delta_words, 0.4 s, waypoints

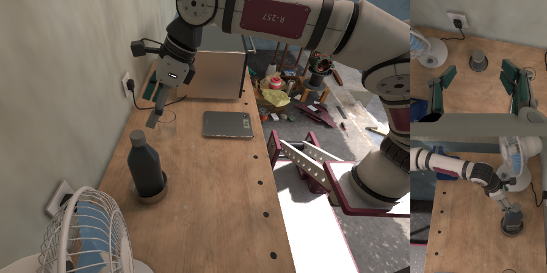R -117 317 413, -46 89 -7, -15 0 99, 90. Camera 1538, 2 70 71, 100 -3 0

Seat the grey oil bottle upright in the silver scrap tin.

R right 5 up 11 away 1 tipaway 0
